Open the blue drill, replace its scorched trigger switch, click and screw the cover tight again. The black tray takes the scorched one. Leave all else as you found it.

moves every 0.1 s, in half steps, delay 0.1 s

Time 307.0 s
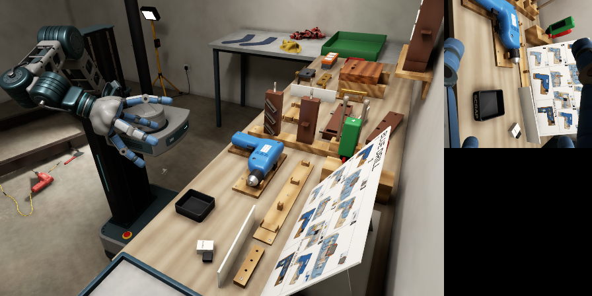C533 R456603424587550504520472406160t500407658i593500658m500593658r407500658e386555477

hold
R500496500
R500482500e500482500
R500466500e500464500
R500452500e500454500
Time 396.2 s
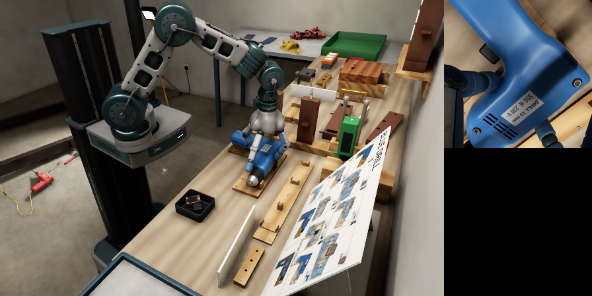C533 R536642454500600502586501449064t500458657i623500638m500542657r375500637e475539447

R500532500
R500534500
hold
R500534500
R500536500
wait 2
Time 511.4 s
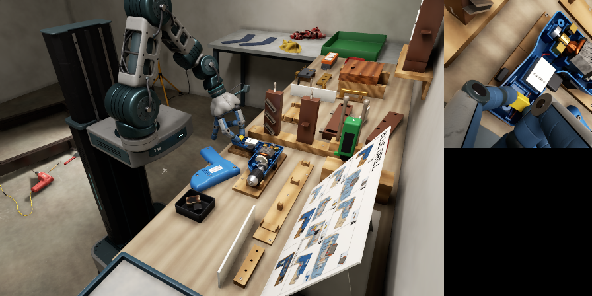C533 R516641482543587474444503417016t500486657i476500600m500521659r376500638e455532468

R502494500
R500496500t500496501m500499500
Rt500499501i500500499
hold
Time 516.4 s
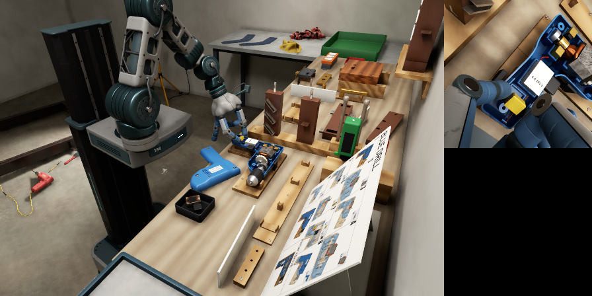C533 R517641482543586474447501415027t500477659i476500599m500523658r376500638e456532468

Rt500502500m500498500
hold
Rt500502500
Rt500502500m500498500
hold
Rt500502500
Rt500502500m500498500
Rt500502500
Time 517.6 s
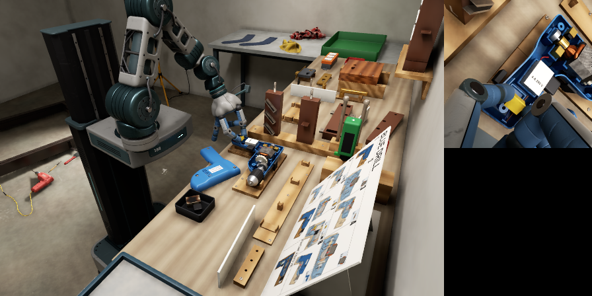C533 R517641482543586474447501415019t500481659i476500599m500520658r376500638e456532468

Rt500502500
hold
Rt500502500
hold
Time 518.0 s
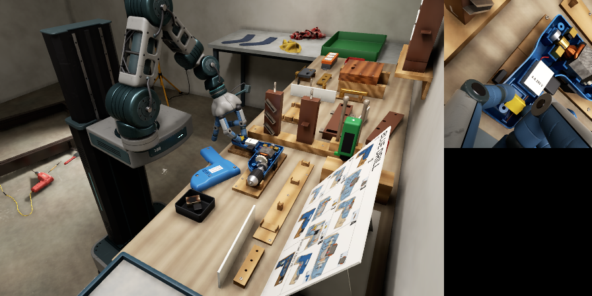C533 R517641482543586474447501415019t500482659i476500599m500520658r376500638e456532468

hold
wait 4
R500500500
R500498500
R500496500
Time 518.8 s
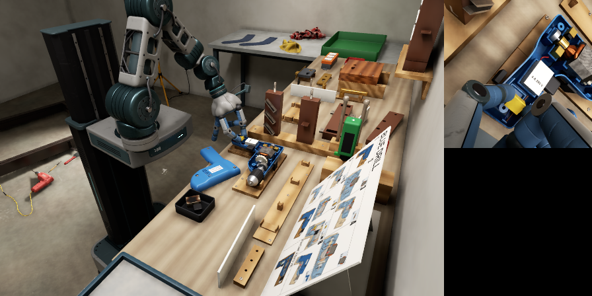C533 R517641482543586474447501415019t500482660i476500599m500520659r376500638e456532468

R500496500
R500494500
R500494500
R500494500
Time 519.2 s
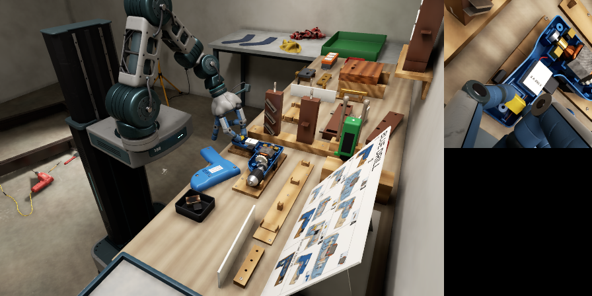C533 R517640482543586474447501415019t500482660i476500599m500520659r376500638e455531467

hold
hold
hold
R502498500503498510500
R504496500509498519500
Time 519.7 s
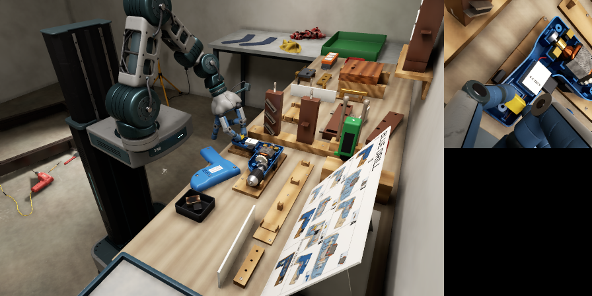C533 R517640482542587474447500415019t500482660i476500599m500520659r376500638e456531466

R508494501512498525500
R508496501512496529500
R508498503516496531500
R508500503518498529500
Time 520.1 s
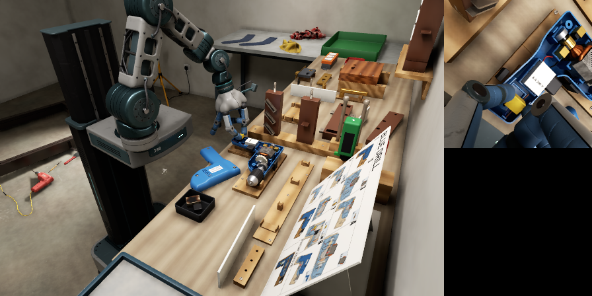C533 R518639482526595482449497414019t500482660i476500599m500520659r376500638e459530461

R508500499516500527500
R506502498514500525500
R506504498512500521500
R504504498511500517500
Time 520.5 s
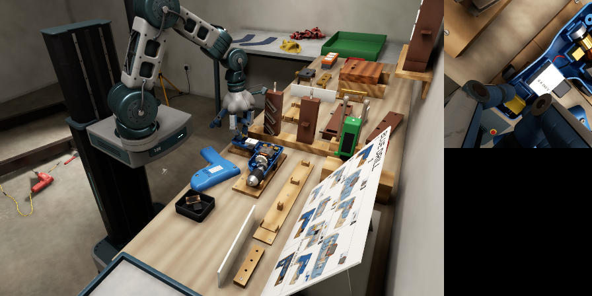C533 R519640483509599492450497413019t500482660i476500599m500520659r376500638e463531459

R502504498507500513500
R502502500506500506500
hold
hold
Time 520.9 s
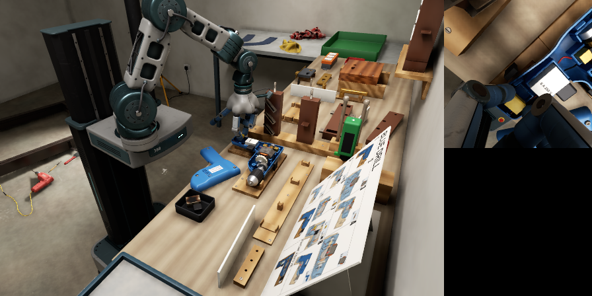C533 R519640483499600498450498413019t500482660i476500599m500520659r376500638e467533458

hold
R498502500
R498504500
hold
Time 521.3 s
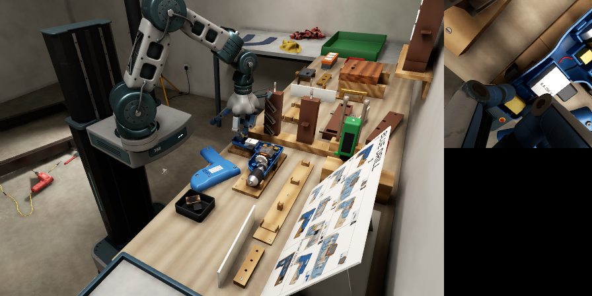C533 R519641482500600498450498413019t500482660i476500599m500520659r376500638e467533458

R500502500
R500502500
hold
hold
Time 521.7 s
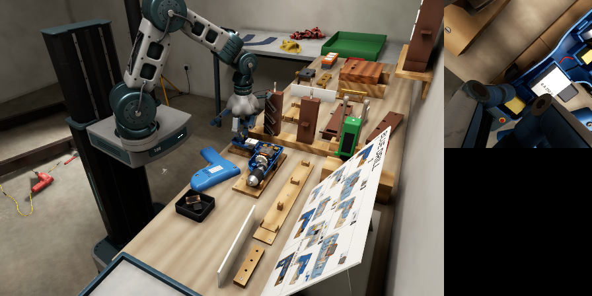C533 R519641483500600498450498413019t500482660i476500599m500520659r376500638e467533458

hold
Rt500498500m500502500
hold
Rt500498500
Rt500498500m500502500
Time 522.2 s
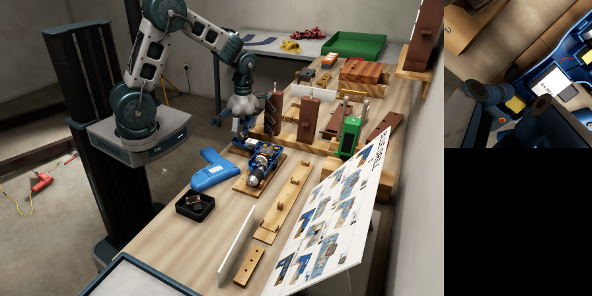C533 R519641483500600498450498413024t500479660i476500599m500522659r376500638e467533458

Rt500498500
Rt500498500
Rt500498500m500502500
Rt500498500
Rt500498500
Rm500502500
Rt500499499
Rm500501500
Rt500500499
R500498498500502500500t500502499
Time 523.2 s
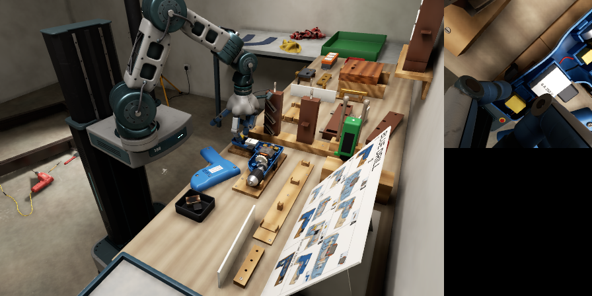C533 R519641483500600498450498413030t500476659i476500599m500525659r376500638e467533458

R498496498500502498500t500502499
R496496500499502490500m500500499
R492496503492502479500
R488498505484502473500m500499499
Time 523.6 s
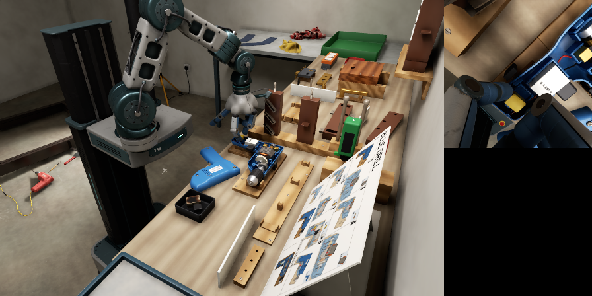C533 R519640482507600496449500414028t500478658i476500599m500525658r376500638e464532458

R487500507480500468500
R487502507480500468500
R488502505480500466500
R490504505480500468500
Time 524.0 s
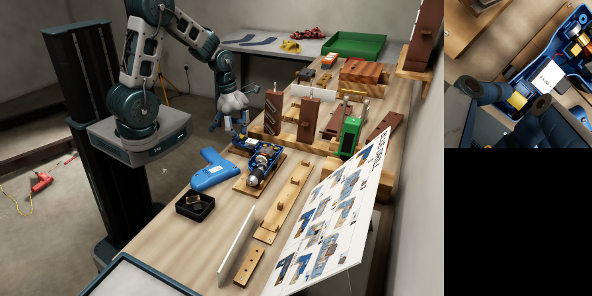C533 R517640483529594483449500414028t500478658i476500599m500524657r376500638e457530463

R492504505482500469500
R494504504484500475500
R494504504487500481500
R496504502493500487500
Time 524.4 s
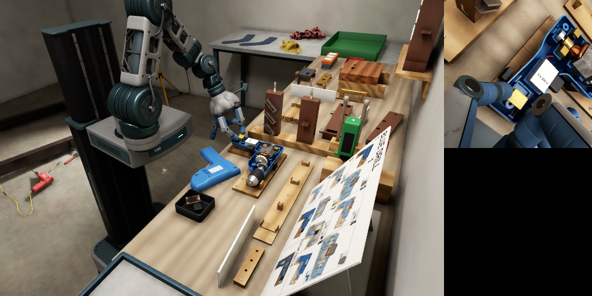C533 R516641484546585473449500414028t500478658i476500599m500524657r376500638e456532470

hold
R500500500
hold
hold
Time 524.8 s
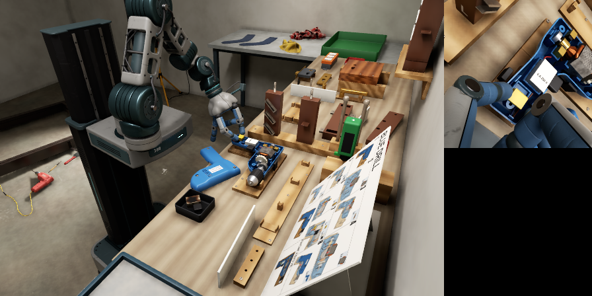C533 R516641484548583472449500414028t500478658i476500599m500524657r376500638e455532471

Rt500502499m500498500
hold
Rt500502500
Rm500498500
hold
hold
Rm500498500
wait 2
R500502500
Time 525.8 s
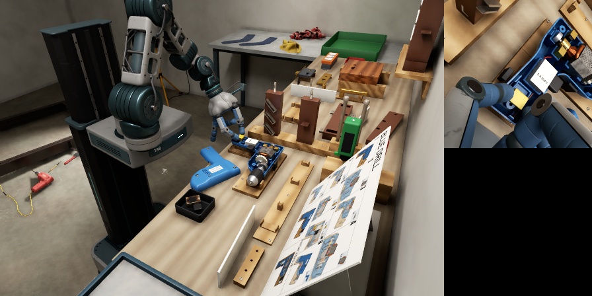C533 R516641484548583472449500414021t500480658i476500599m500520657r376500638e455532471

R500504502
R502504502
R502504502
hold
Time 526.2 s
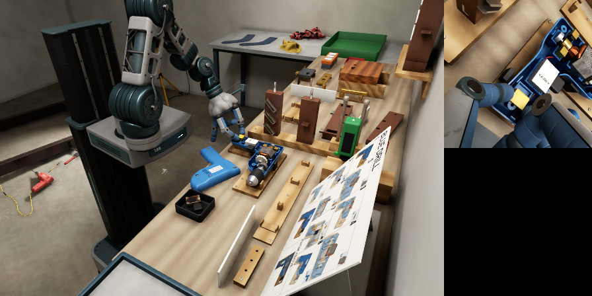C533 R516642484548583472449500414021t500480658i476500599m500520657r376500638e456533472

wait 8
Rt500502500m500498500
hold
hold
Rt500502500
hold
Rm500498500
hold
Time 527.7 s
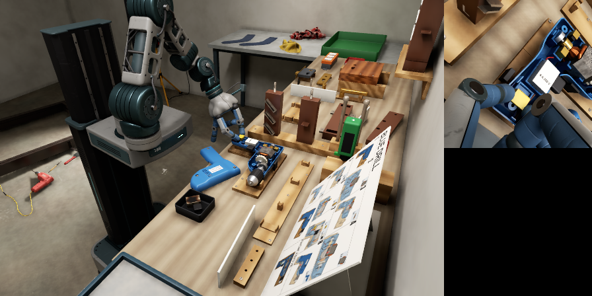C533 R516642484548583472449500414019t500481658i476500599m500520658r376500638e456533472

hold
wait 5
R500498500
hold
R500496500
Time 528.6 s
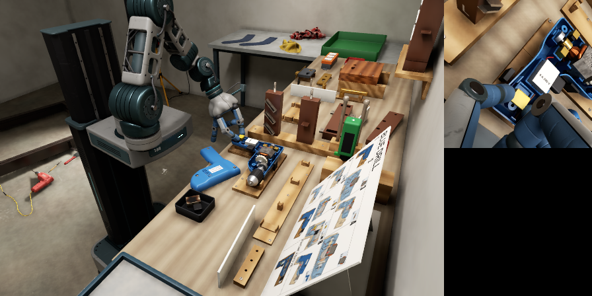C533 R516642484548583472449500414019t500481658i476500599m500520659r376500638e456533472

R500494500
hold
R500498500
hold
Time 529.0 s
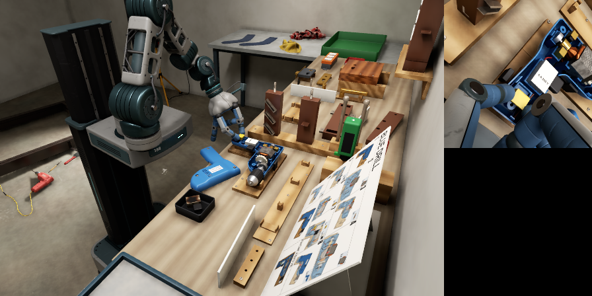C533 R516641484548583472449500414019t500481658i476500599m500520659r376500638e456532472

hold
R500498498502502506500
R502496498505502510500
R506494496511502519500
R506494494516500525500
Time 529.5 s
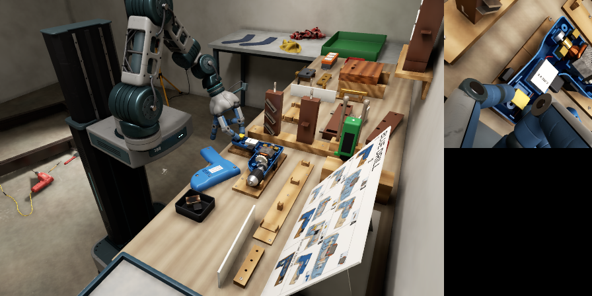C533 R516641484543586473448500415019t500481658i476500599m500520659r376500638e456532470

R509494493520500532500
R511494493520500534500
R511492493520500534500
R511494493520500532500
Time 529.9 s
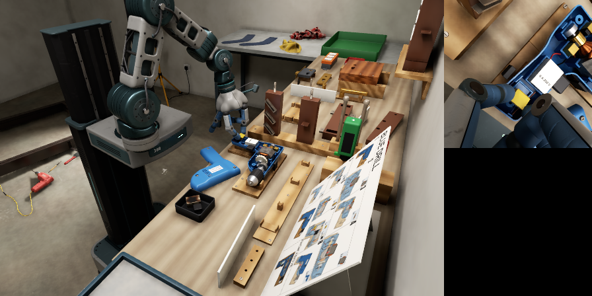C533 R517639483520597487448499415019t500481658i476500599m500520659r376500638e459530460

R511496493520500532500
R511498493520500534500
R513498493520500534500
R513500493520500534500
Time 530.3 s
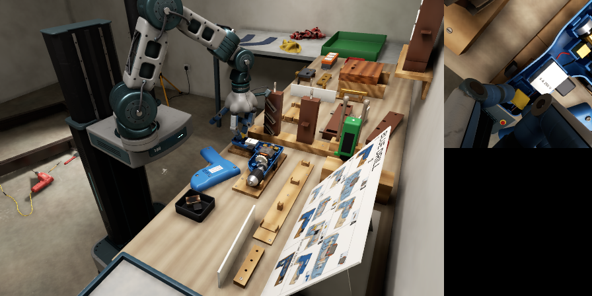C533 R519639482496600501448499414019t500481658i476500599m500520659r376500638e468532456

R511500493522500534500
R511502493522500534500
R511502493520500532500
R511504493518500529500
